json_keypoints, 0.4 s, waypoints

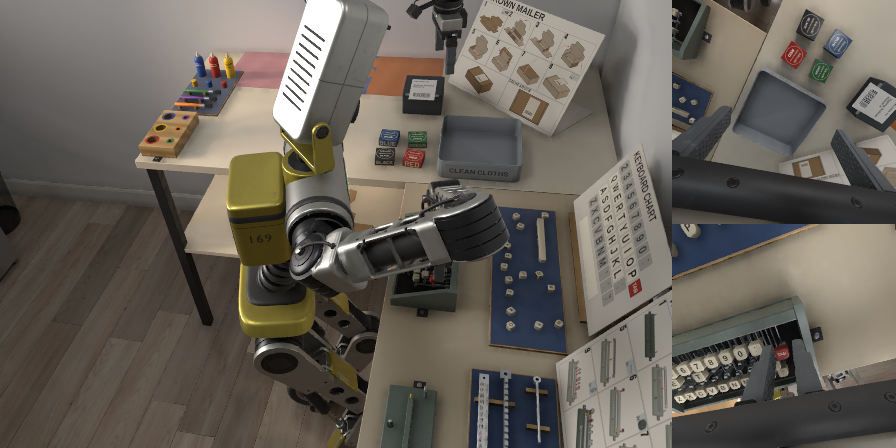R 292 -93 86, 0 0 -100, -35 -94 0, 20. L 387 392 316, 0 0 -100, 0 100 0, 110. Base. Camera 73 -932 1051, 1 73 -69, 99 -7 -7
{"right": {"points": [291.2, -92.3, 206.2, 298.5, -74.0, 86.2, 284.8, -111.3, 86.3]}, "left": {"points": [387.3, 392.3, 435.8, 387.3, 457.2, 315.8, 387.4, 327.2, 315.9]}, "base": [0.0, 0.0, 0.000]}

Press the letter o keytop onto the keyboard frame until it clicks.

{"right": {"points": [375.9, -155.1, 191.8, 390.8, -141.7, 71.8, 361.6, -168.8, 71.8]}, "left": {"points": [387.6, 392.0, 435.9, 387.5, 457.0, 315.9, 387.6, 327.0, 315.9]}, "base": [-0.1, 0.0, 0.000]}
